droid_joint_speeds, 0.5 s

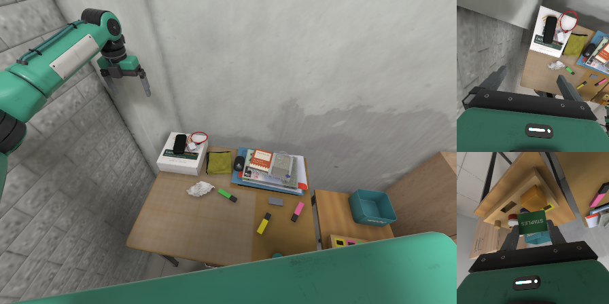R joints 36 82 -124 133 -19 -79 -30, 175 -468 140, 38 -43 -82, 74 67 0, 59. L joints 87 26 -75 56 79 -100 17, 772 246 474, 1 1 -100, -20 -98 -1, 110. Torso joints 812. Base. Head -8 50. Camera 131 -13 858, 63 -9 -77, -15 -99 0

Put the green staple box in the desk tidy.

[-0.25, 0.07, -0.16, -0.40, -0.94, 0.07, 0.14, 0.54, 0.00, 0.00, 0.00, 0.00, 0.00, 0.00, 0.00, 0.00, 0.000, 0.000, 0.000, 0.000, 0.00, 0.00]
